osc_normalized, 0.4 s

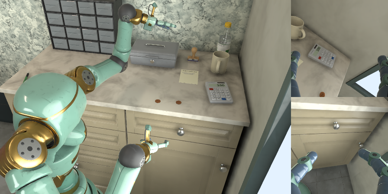R 359 42 979, 26 84 -48, 96 -17 22, 46, tips 0 -31 97, 0 26 97. L 336 424 1205, 93 22 -31, 34 -84 42, 83, tips 0 50 96, 0 -49 97. Camera 431 -496 1562, -16 78 -60, 98 21 0

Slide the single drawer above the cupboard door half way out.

[0.102, 0.418, -0.350, -0.029, -0.201, 0.107, -0.33, 0.000, -0.011, 0.000, 0.000, 0.031, -0.002, 0.000, 0.002, -0.001, 0.000, 0.000, 0.000, -1.00, 0.000, 0.000, 0.000, 0.000, 0.000, 0.000]
